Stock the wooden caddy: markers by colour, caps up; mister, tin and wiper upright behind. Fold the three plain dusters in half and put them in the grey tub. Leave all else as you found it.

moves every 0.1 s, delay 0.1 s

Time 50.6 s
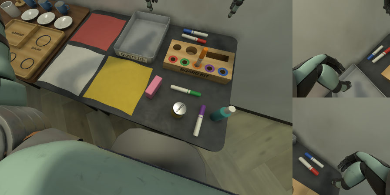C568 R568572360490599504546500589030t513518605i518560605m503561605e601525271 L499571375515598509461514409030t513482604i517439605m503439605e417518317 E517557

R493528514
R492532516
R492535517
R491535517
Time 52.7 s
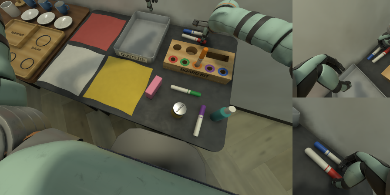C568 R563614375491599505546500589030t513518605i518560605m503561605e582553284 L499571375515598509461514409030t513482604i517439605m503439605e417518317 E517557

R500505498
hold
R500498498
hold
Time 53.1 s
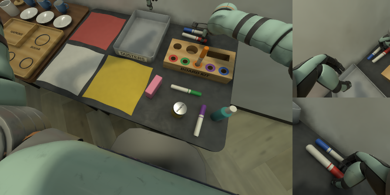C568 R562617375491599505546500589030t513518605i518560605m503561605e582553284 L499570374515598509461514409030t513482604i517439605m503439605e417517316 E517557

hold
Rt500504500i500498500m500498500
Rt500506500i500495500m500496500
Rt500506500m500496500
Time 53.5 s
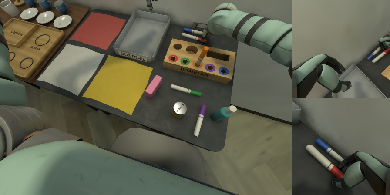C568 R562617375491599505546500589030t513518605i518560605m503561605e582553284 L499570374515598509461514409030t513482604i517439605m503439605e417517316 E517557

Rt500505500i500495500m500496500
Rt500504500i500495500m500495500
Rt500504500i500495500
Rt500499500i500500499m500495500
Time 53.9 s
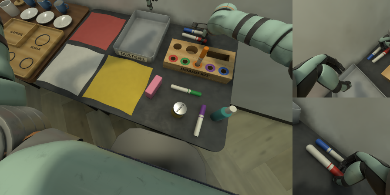C568 R562617375491599505546500589017t513525605i518555605m504555605e582553284 L499570374515598509461514409030t513482604i517439605m503439605e417517316 E517557

Rt500503499i500498499m500500499
Rt501509497i500495498m500499499
Rt501515496i500492498m500498499
Rt501515496i499491498m500496499
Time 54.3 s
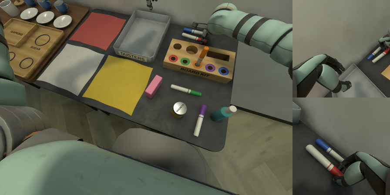C568 R562617375491599505546500589016t513525605i518553605m503554605e582553284 L499570374515598509461514409030t513482604i517439605m503439605e417517316 E517557

hold
Rt501513496
hold
hold
R500494498
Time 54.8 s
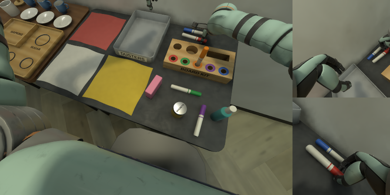C568 R562617375491599505546500589014t513527604i517553605m503554605e582553284 L499570374515598509461514409030t513482604i517439605m503439605e417517316 E517557

R499488497
R499481497
R499476497
R498469496
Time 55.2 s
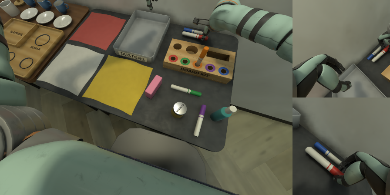C568 R562611374491599505546500589014t513527604i517553605m503554605e583550284 L499570374515598509461514409030t513482604i517439605m503439605e417517316 E517557

R497463496
R496459495501499498500
R494458494502498496500
R491463492503494494500e503477498
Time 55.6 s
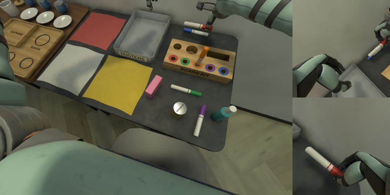C568 R560596373493600506545498589014t513527604i517553605m503554605e587542283 L499570374515598509461514409030t513482604i517439605m503439605e417517316 E517557

R489471490504491491500
R489481489505490489500
R489489489505490489500
R489493489505490489500
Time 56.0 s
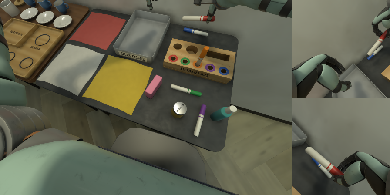C568 R556585370506599513532486594014t513527604i517553605m503554605e589533281 L499570374515598509461514409030t513482604i517439605m503439605e417517316 E517557

R489494489505490489500
R489494490505490489500
R489494490505490489500t501512496i500490497
R490494489505490488500
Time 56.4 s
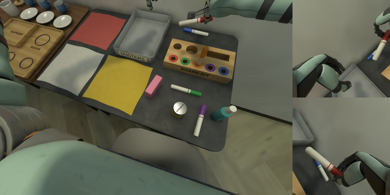C568 R551583366520595523513474596014t513527604i517553605m503554605e591531280 L499570374515598509461514409030t513482604i517439605m503439605e417517316 E517557

R490494489506490488500
R489494489506490489500
R490494489505490489500
R490495490505490489500
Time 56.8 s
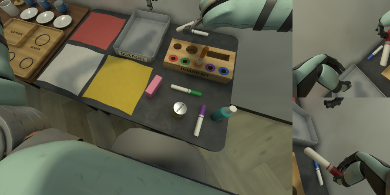C568 R547580362532588535493465593014t512526604i518553605m503554605e592530279 L499570374515598509461514409030t513482604i517439605m503439605e417517316 E517557

R490495490505490489500
R490494489505490489500
R490494489506490489500
R491494490506490489500e498495500
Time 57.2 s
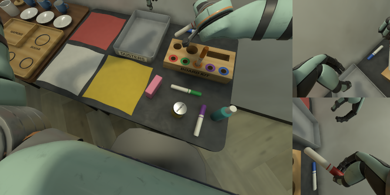C568 R543578358540578548472461588014t512526604i518552605m503554605e592529278 L499570374515598509461514409030t513482604i517439605m503439605e417517316 E517557

R491495490505490489500e498495500
R490495489505490488500
R490495489505490488500
R490494490505490489500
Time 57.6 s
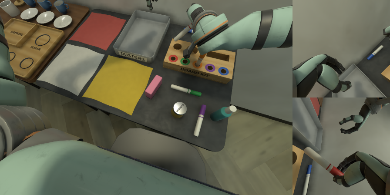C568 R539576354545566560452461578014t512526604i518552605m503554605e592527278 L499570374515598509461514409030t513482604i517439605m503439605e417517316 E517557

R491495489506490489500
R491495489506490489500
R491495490505490489500
R491495490505490489500
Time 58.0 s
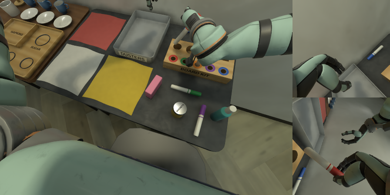C568 R534574351545552573434464566014t512526604i518552605m503554605e593526278 L499570374515598509461514409030t513482604i517439605m503439605e417517316 E517557

R491495490505490489500e499493499
R492494490506490489500e498491499
R492494490506490489500
R491495490505490488500t503513496
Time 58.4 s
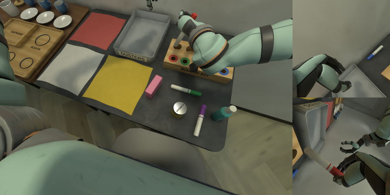C568 R530571347540538583419472552014t512526604i518552605m503554605e592523277 L499570374515598509461514409030t513482604i517439605m503439605e417517316 E517557

R491495490505490488500
R492495489506490489500
R492494490506490489500
R492495491505490489500
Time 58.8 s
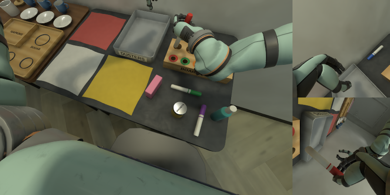C568 R526569343532524592408484537014t513526605i518552605m503553605e592520276 L499570374515598509461514409030t513482604i517439605m503439605e417517316 E517557

R492495491504491490500
R493499491504492491500e495493500
R494503492504492492500
R495510493503494494500
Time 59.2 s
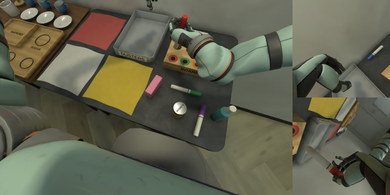C568 R522569340522513597403496523014t513526605i518553605m503553605e591517276 L499571375515598509461514409030t513482604i517439605m503439605e417518317 E517557

R497518495501497497500
R499518497
R499516497e497514506
R500512497e496510505
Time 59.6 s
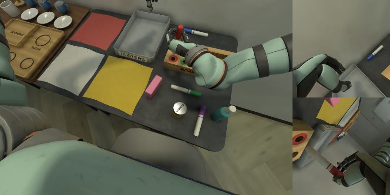C568 R521577339519511598402500519014t513526605i518553605m503553605e591521278 L499571375515598509461514409030t513482604i517439605m503439605e417518317 E517557

R500507497
R499503498
hold
hold
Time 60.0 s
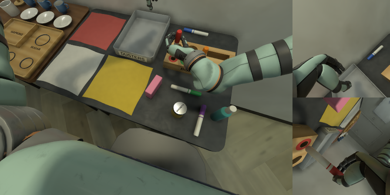C568 R521580338519511598402500519014t513526605i518553605m503553605e590524279 L499570374515598509461514409030t513482604i517439605m503439605e417517316 E517557

hold
R501502498
R501506496t501513496i500490496m500497499
R501508497
R501509498501500500500
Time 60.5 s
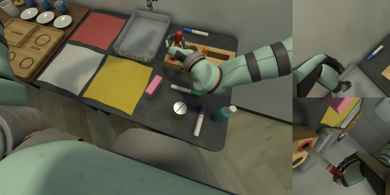C568 R521581338519511598402500519014t513526605i518552605m503553605e590526279 L499570374515598509461514409030t513482604i517439605m503439605e417517316 E517557

R500510498
R500510499
R500511499e497509503
R500510498e496507503
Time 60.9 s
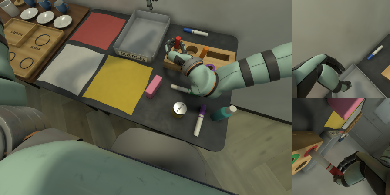C568 R521586337519510598402500519014t513526605i518552605m503553605e590531280 L499570374515598509461514409030t513482604i517439605m503439605e417517316 E517557

R501508498
R501506499
R500503499
hold
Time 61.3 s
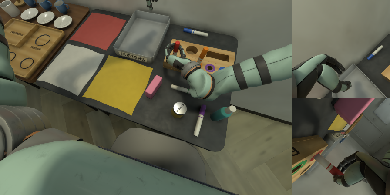C568 R521591337519510598402500519014t513526605i518552605m503553605e589534281 L499571375515598509461514409030t513482604i517439605m503439605e417517317 E517557

hold
Rt501510497i499493498m500498499
Rt500503499i500498499m500499499
Rt500499500i500501500m500501500
Rt500499500i500501500
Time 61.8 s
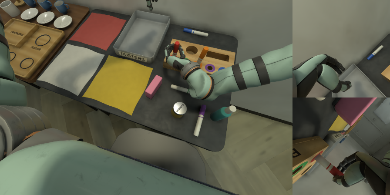C568 R521591337519510598402500519015t513526605i518553605m503553605e589535281 L499571375515598509461514409030t513482604i517439605m503439605e417517317 E517557

Rt500499500i500502500m500502500
Rt500498500i500502500m500503500
Rt500494500i500506500m500506500
Rt500494500i500506500
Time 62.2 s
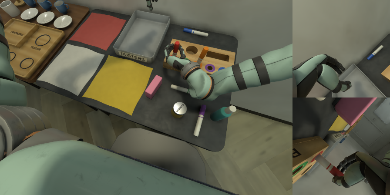C568 R521591337519510598402500519018t512524605i518555605m503555605e589534281 L499571375515598509461514409030t513482604i517439605m503439605e417517317 E517557

Rm500504500
hold
hold
Ri499500500
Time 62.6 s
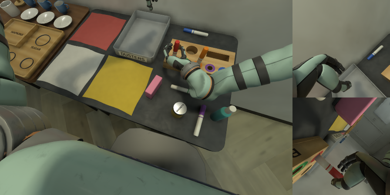C568 R521591337519510598402500519030t512518605i518561605m503561605e589534281 L499571375515598509461514409030t513482604i517439605m503439605e417517317 E517557

hold
hold
R500493496 Lt500499500
R499486493 Lt500494500i500503500m500502500
R498480490 Lt500499500i500500501m500501500
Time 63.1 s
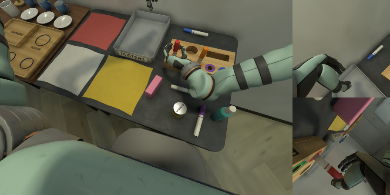C568 R521589336518510598402500519030t512518605i517561605m503561605e589534281 L499571375515598509461514409030t513482604i517439605m503439605e417517316 E517557

R499476487e502482496 Lt500494499i500504499m500502499
R503472485498503502500 Lt500502500i501500500m500500501
R507471485497505505500 Lm500499500
R513478487496507508500 Li500498501
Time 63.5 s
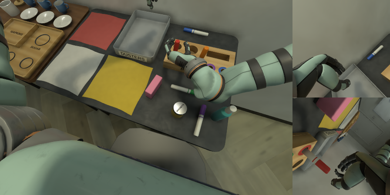C568 R521579331521513597402498521030t512518605i517561605m503561605e591526279 L499570374515598509461514409024t513478604i518442605m503441605e417517316 E517557

R518487491495510510500
R520491494495510511500e515501489
R520492495495510511500e514499489
R520492494494510511500e513500488
